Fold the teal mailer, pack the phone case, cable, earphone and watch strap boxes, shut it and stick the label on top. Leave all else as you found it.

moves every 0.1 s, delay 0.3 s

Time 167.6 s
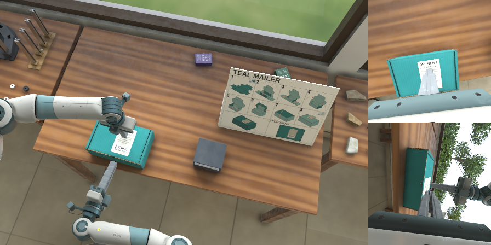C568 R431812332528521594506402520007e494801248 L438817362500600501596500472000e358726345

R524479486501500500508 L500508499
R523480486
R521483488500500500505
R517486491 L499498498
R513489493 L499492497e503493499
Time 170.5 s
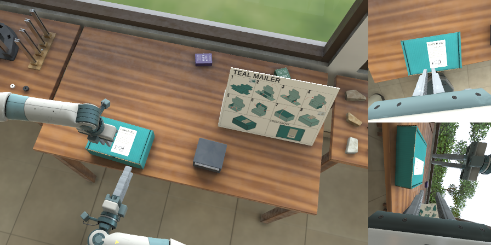C568 R449798322528520594506402519040e512792239 L422802351501600501596500472014e339715344

L482487499
L496496499
hold
hold
hold
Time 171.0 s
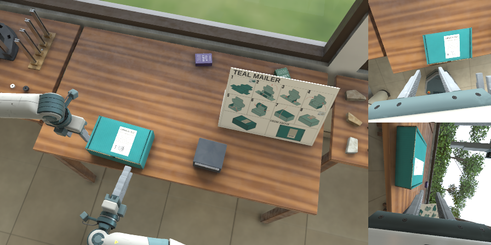C568 R448798322528520594506402519040e512792239 L401788351501600500596499472060e317710340

hold
hold
hold
hold
hold
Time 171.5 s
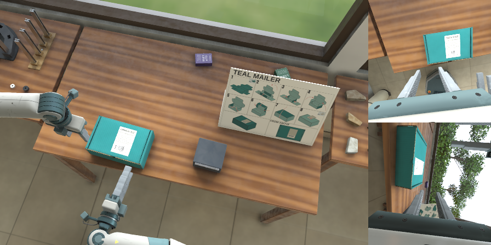C568 R449798322528520594506402520040e512793240 L401788352500600500596500472060e318710340

hold
hold
hold
hold
hold
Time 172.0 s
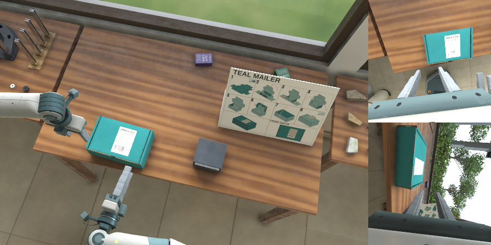C568 R449798322528520594506402520040e512793240 L401788352500600500596500472060e318710340

hold
hold
hold
hold
hold
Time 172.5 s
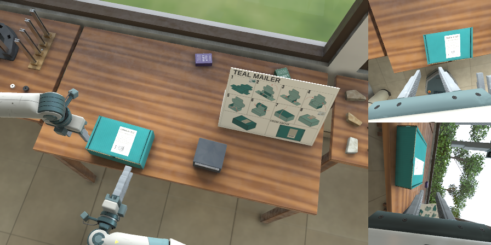C568 R449798322528520594506402520040e512793240 L401788352500600500596500472060e318710340

done
